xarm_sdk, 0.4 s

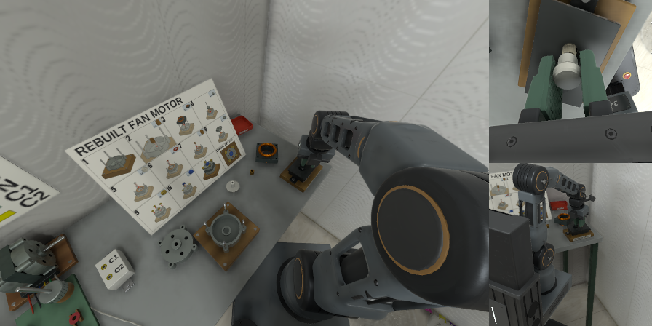R 405 -34 77, 20 -4 -98, -20 -98 0, 20. Base. Camera 15 169 551, 62 2 -79, 4 -100 0
arm.set_servo_cartesian([405.0, -33.6, 77.3, -179.8, -12.0, -11.7])
arm.set_gripper_position(183)
base.move(0.0, 0.0, 0.0)

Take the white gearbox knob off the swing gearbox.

arm.set_servo_cartesian([406.4, -34.2, 95.6, -179.9, -2.0, -11.9])
arm.set_gripper_position(1)
base.move(0.2, 0.0, 0.0)
